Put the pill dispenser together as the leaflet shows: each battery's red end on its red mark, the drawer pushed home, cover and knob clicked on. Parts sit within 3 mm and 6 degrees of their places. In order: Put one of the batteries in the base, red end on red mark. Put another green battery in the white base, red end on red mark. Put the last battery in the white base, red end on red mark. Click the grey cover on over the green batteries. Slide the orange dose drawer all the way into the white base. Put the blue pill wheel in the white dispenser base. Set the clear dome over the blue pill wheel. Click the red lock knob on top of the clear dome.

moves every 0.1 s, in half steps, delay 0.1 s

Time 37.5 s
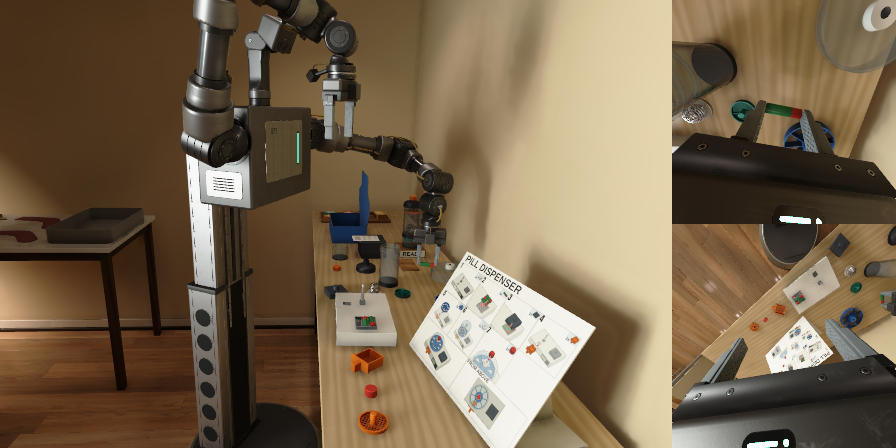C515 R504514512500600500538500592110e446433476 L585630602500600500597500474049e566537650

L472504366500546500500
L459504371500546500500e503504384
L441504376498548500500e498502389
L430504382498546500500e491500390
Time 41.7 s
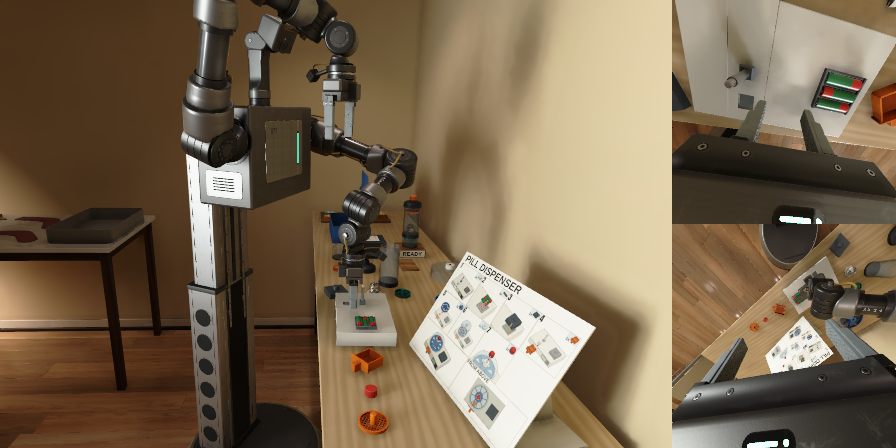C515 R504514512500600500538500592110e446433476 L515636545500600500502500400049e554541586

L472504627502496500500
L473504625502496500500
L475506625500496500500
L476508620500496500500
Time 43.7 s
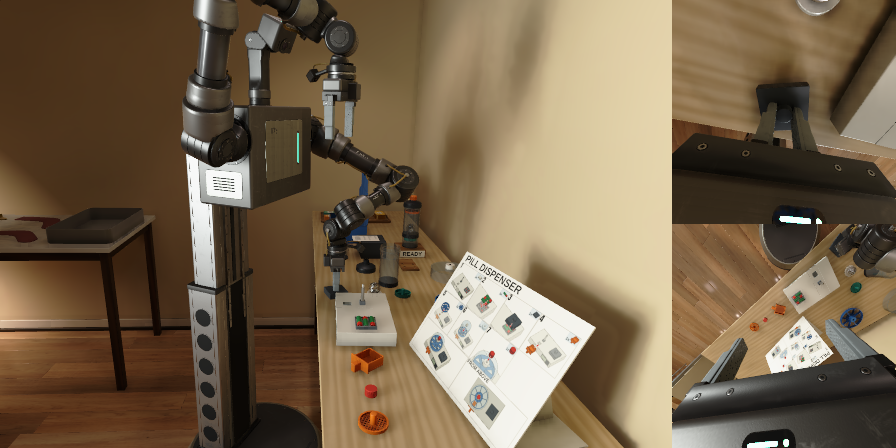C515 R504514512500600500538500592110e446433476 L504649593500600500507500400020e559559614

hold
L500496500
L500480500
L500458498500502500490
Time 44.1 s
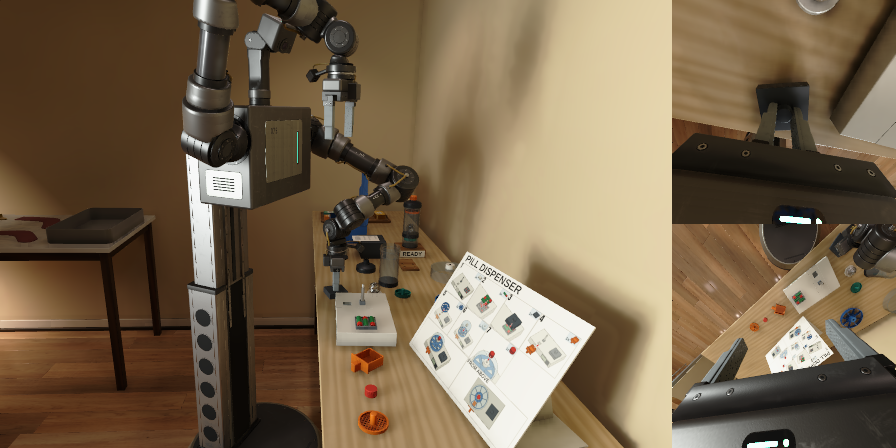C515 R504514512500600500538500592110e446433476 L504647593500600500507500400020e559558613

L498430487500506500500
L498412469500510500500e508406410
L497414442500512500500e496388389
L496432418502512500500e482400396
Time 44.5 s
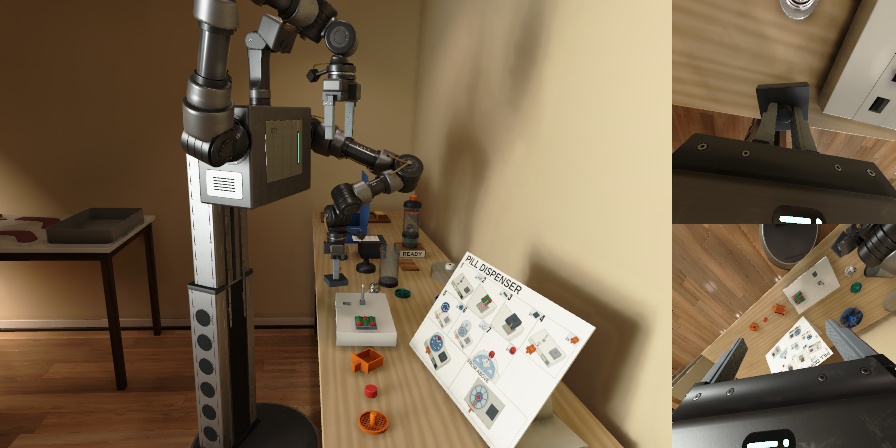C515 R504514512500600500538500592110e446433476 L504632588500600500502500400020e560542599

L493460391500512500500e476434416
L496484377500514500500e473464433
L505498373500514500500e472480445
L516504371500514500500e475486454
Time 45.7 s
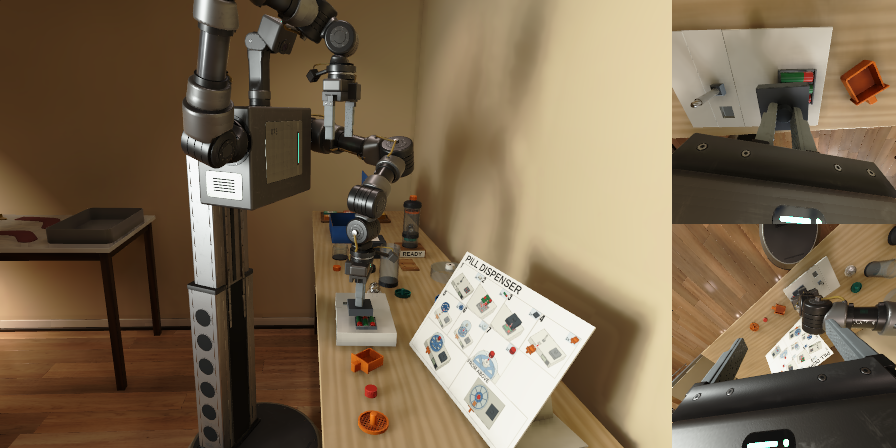C515 R504514512500600500538500592110e446433476 L523631524499600500475500403020e547531571

L514514482
hold
L502502502500500500500
hold
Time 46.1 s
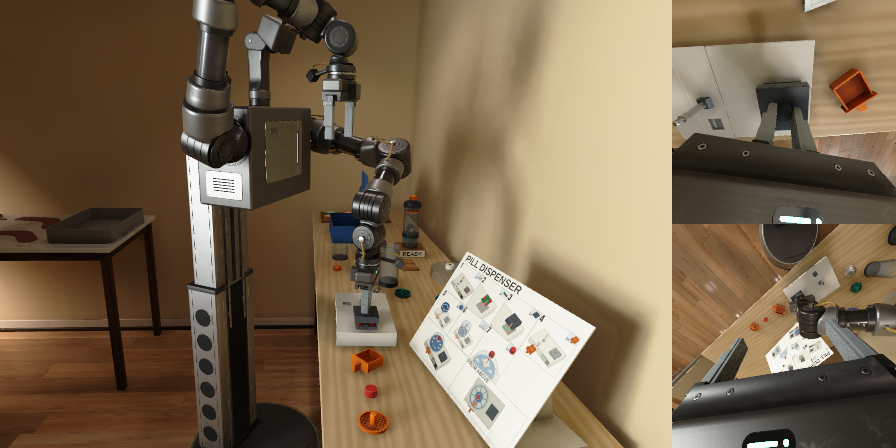C515 R504514512500600500538500592110e446433476 L525633521500600500474500403020e545532570

hold
L500512500
L502522498
L502528498
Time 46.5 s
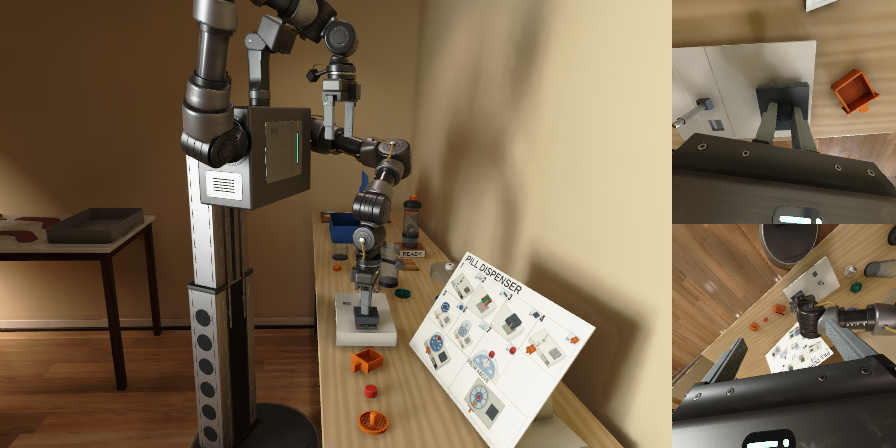C515 R504514512500600500538500592110e446433476 L525635521500600500474500403020e545534570

L502524500e495526503
L500522500e497528505
L500520500e497528505
L500520500
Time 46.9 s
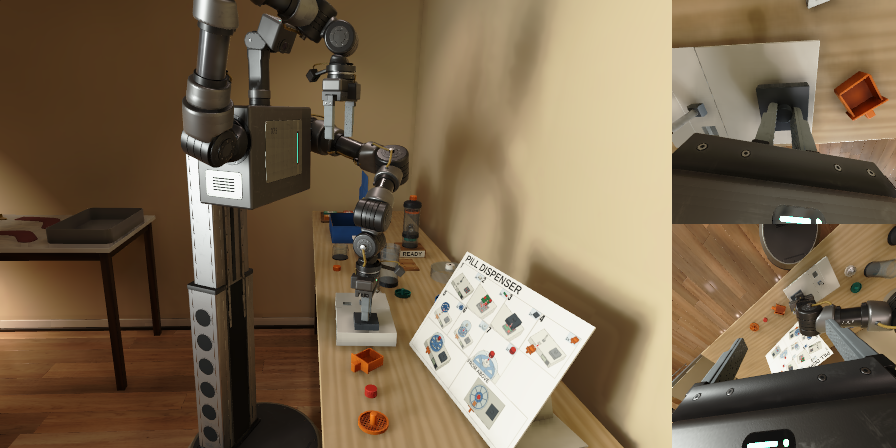C515 R503514512500600500538500592110e446433476 L525638521500600500474500403020e544538570

L500524500
L500526500
hold
hold
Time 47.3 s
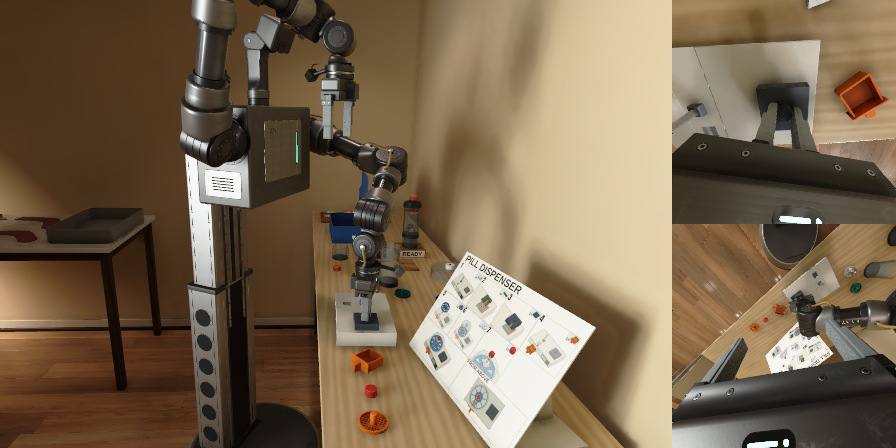C515 R503514513500600500538500592110e446433476 L525638521501600500474500403020e544539570

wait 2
L500518500
L500510500
L500504500
L500498500
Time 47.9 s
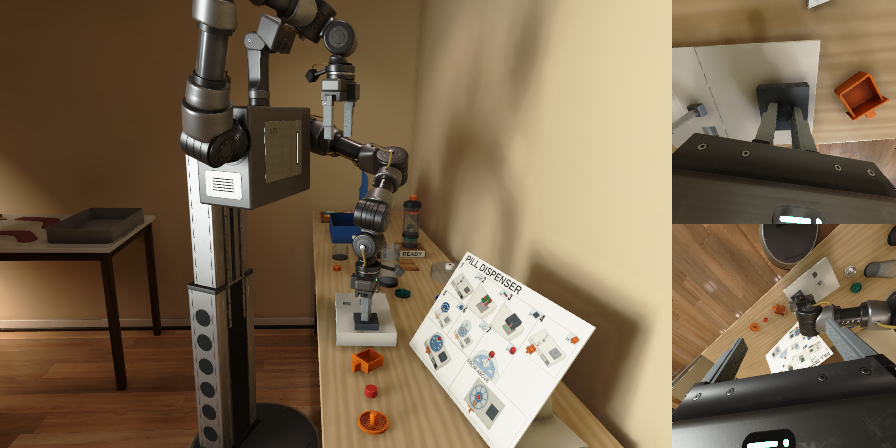C515 R503514512500600500538500592110e446433476 L525638521500600500474500403020e544539571

L500496500
hold
hold
L500500500500500500500
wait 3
L500500500500500500510
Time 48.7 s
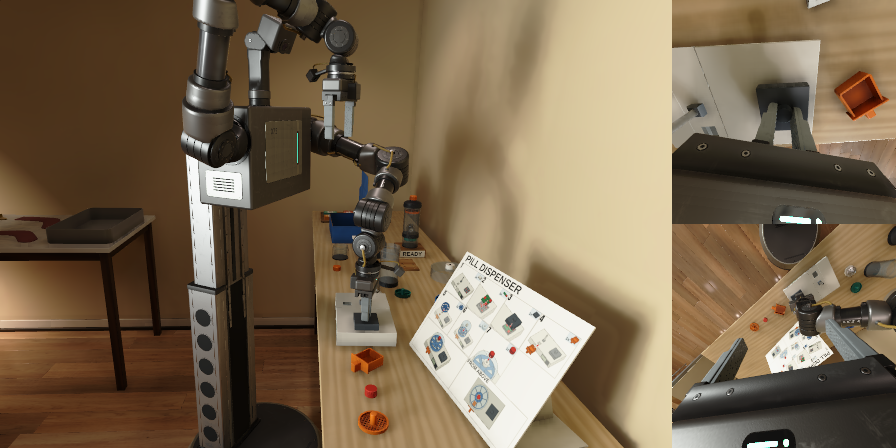C515 R504514512500600500538500592110e446433476 L525638521500600500474500403020e544539571

hold
hold
hold
R500508498500504500496 L500492502
R503528495500512500500e523518476 L504472503
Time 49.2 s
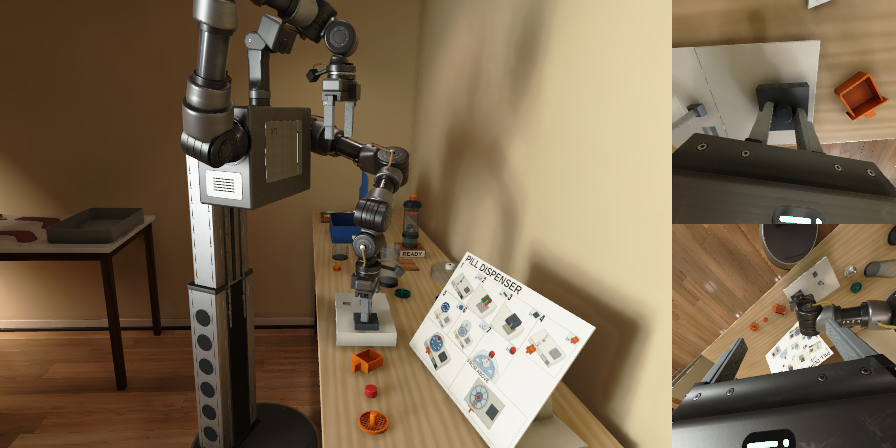C515 R504514512500600500539500592110e446433476 L525638521500600500474500403030e544538571

R506550489500522500492e540530463 L518456512500498500505
R509572484500532500500 L547454528
R513590478500542500490 L576466546502498502504
R513608474500550500500 L601484565502498502500
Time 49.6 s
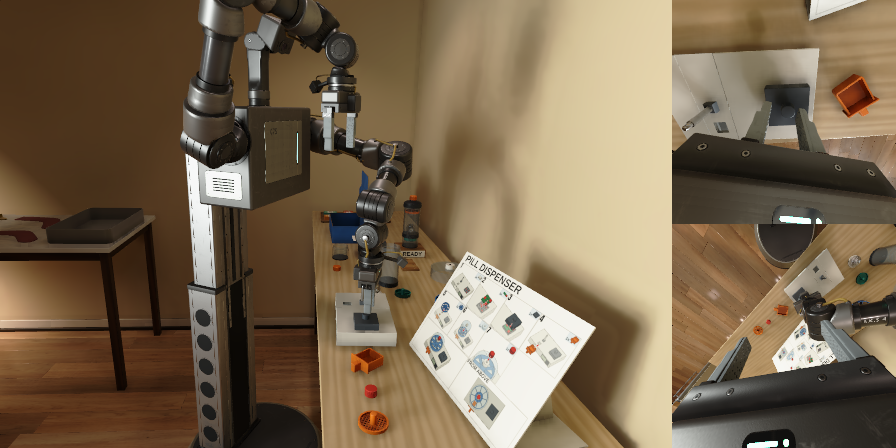C515 R505525509500600500553500585091e455439469 L531630525501600500475500403039e551532577

R516620473500556500490e568552465 L614500574500496500505
R514628470500560500500e572558467 L619508579
R514628470500560500489e575566470 L617512577500498500505
R513628468500560500500e575574470 L616514574500496500500
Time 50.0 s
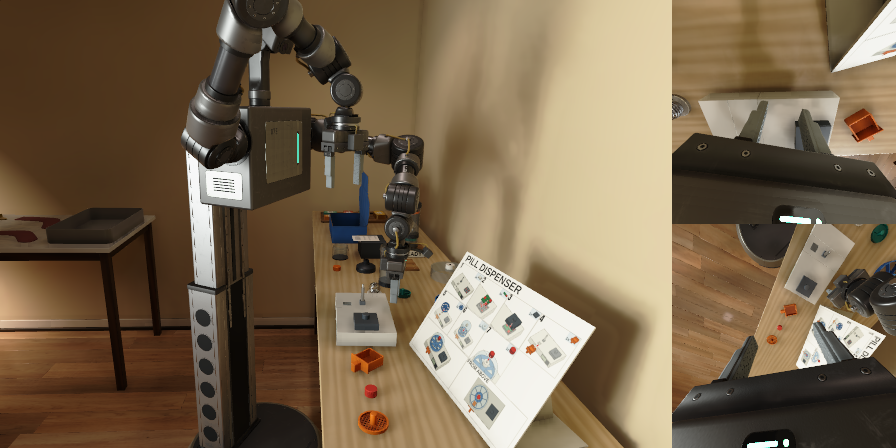C515 R508548504499600500581500558071e469451463 L552630539500600500477500403049e561530593

R515628468500560498490e575590462 L616516574500496500505
R515628468500560498500e570606455 L616516574
R515628468500560498490e563622451 L617516577500498500500
R515628468500560500500e554630454 L618516575500496500500
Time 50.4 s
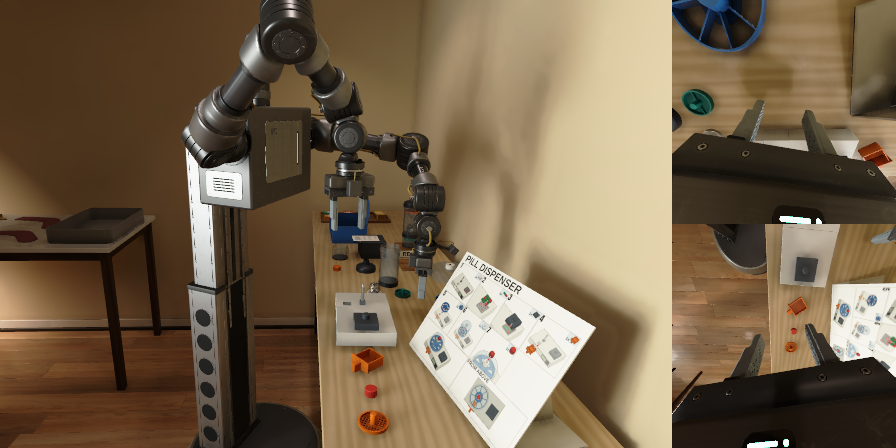C515 R511574498500600501598500521050e484471455 L575633554500600500478500402054e565530606

R513628468500558500490e542624462 L614516574
R513628468498560500500e532634462 L607516568
R515626468498560500500e521634465 L588518559500498498500
R514626470500560498500e507640465 L563522541
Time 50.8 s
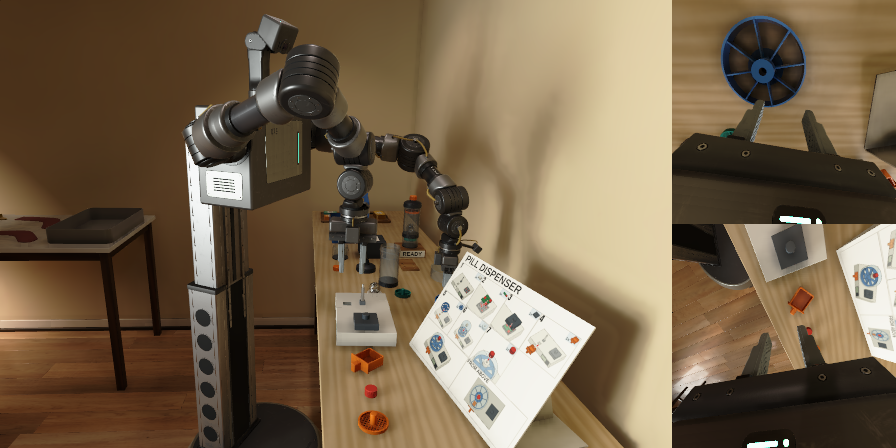C515 R514599492499600500598501481037e491497447 L596637569499600500480500402054e566533610

R515628468500558498500e501632476 L538522524
R512628470498558498500e501620486 L516514509
R512622472498556500500e501600496
R511606478500550498500
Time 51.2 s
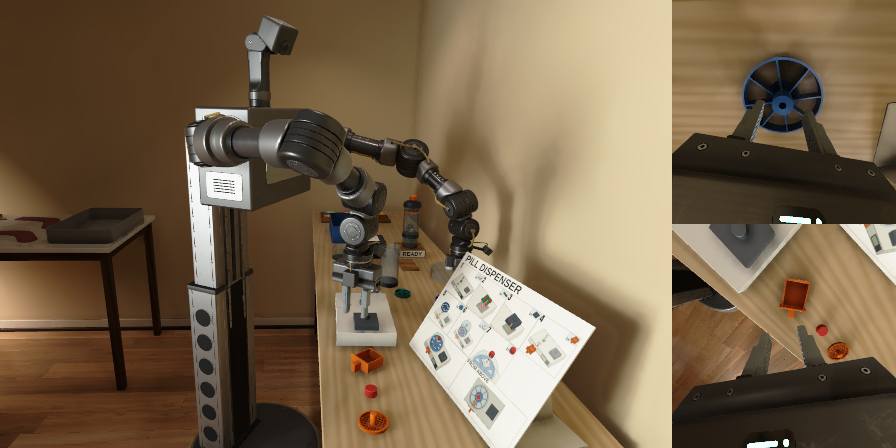C515 R516624486499600500583501444037e491520444 L603640573500600500481500402054e565536609

R509590485500542498500
R508566491500530498500
R503542496500520500500
R502518498
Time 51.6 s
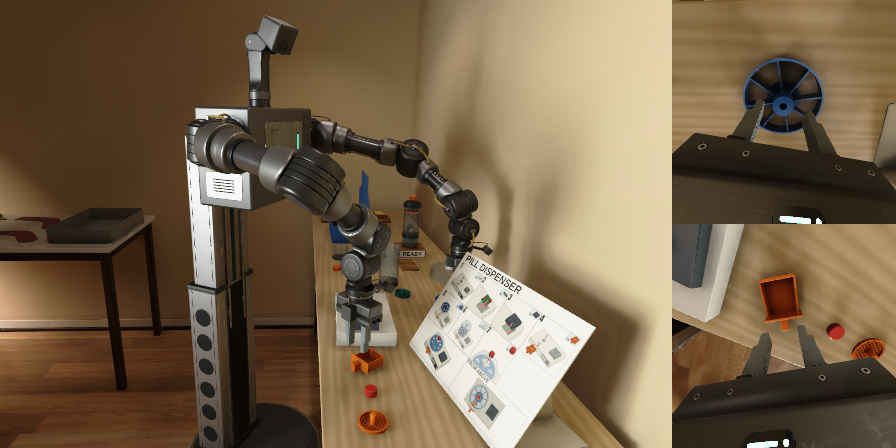C515 R518641483500600500566501425037e491532445 L603640573500600500481500402054e565536609

hold
hold
hold
R500500500
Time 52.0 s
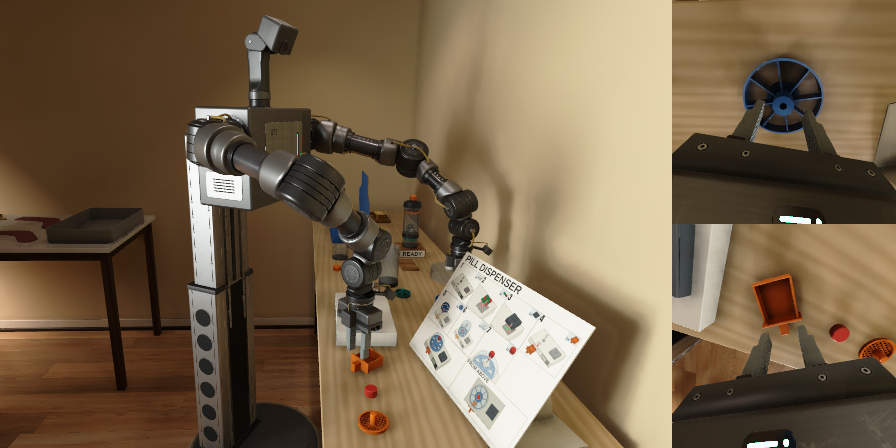C515 R518642483500600500564501423037e491532445 L603640573500600500481500402054e565536609

R500502500500500500496
R496516497
R493536495500498500490
R493550495
R496550497
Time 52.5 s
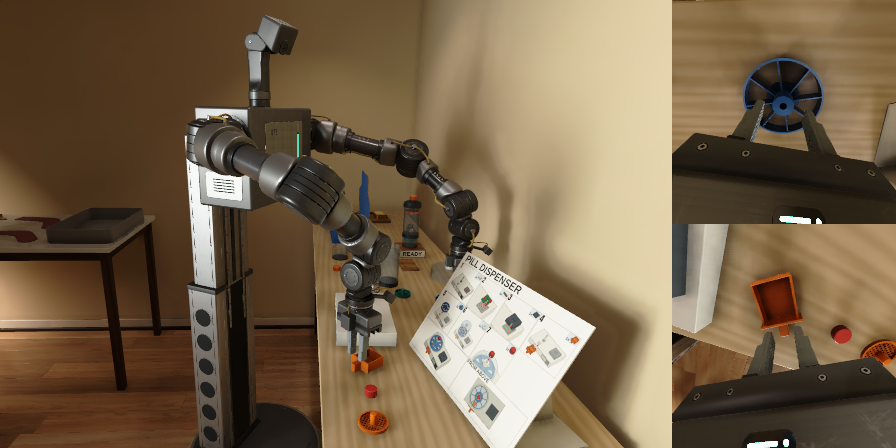C515 R517647482499600500564501423027e490537445 L603640573500600500481500402054e565536609

R498536498498500498500
R500518500498500498480
hold
R500500500500500500500
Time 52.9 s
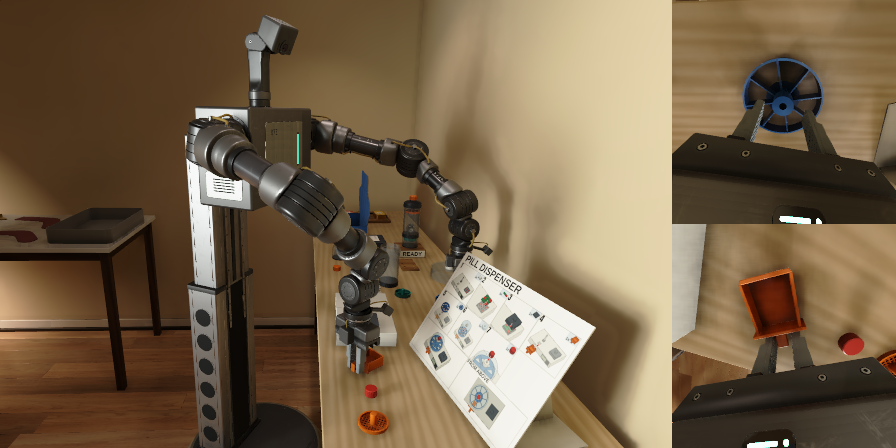C515 R517653482500600500564500423013e490540446 L603640573500600500481500402054e565536609

hold
R500498500
R500484502500502500500
R497462504
R493436515500510500500
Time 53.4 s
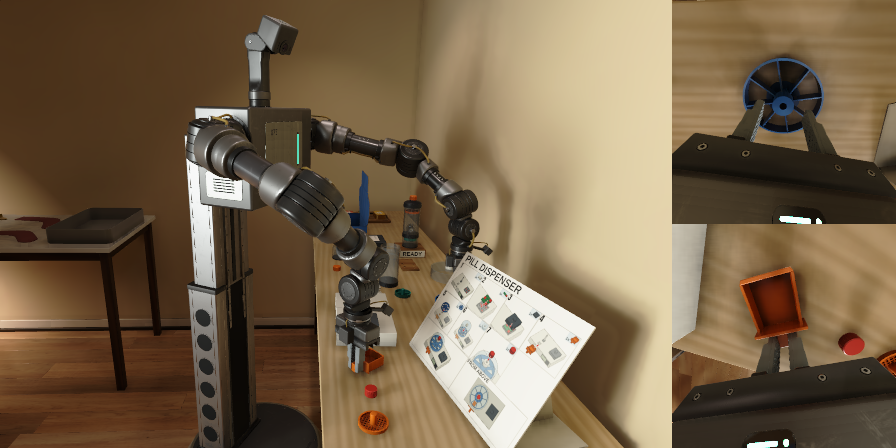C515 R517651482500600500564500423013e490538446 L603640573500600500481500402054e565536609

R487418534500518500500
R477416563500524500500
R466428589500526502500
R460446608500528502500
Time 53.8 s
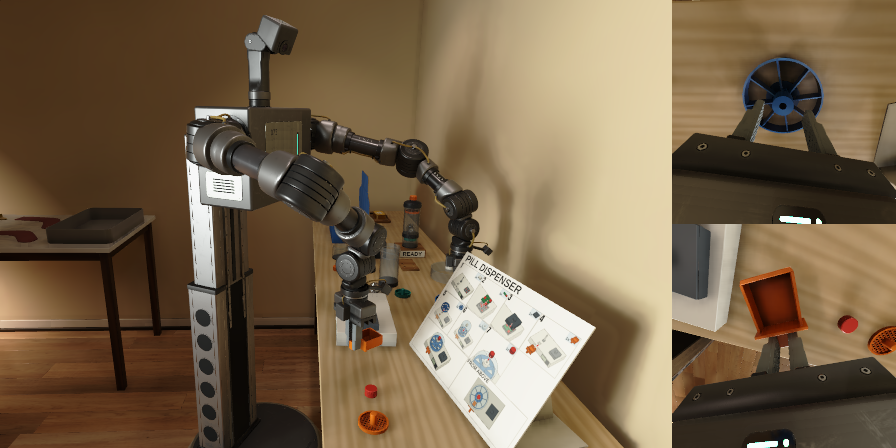C515 R513636490501600500554499416013e492530446 L603640573500600500481500402054e565536609

R456464618500528502500
R455478622500528500500
R453486623500528500500
R452494625500530500500
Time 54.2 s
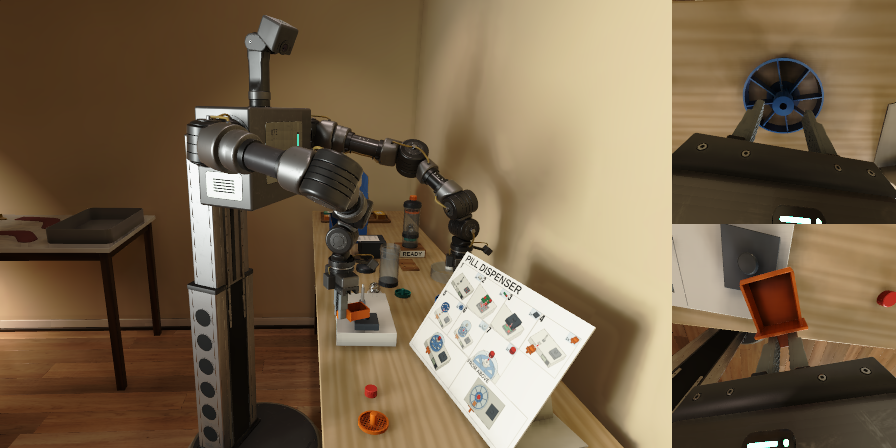C515 R505629513501600500538499407013e504532462 L603640573500600500481500402054e565536609

R453498623500530500500
R453504623502530500500e556512640
R453510623502528500500e549504653
R458524610500526500500e533518639
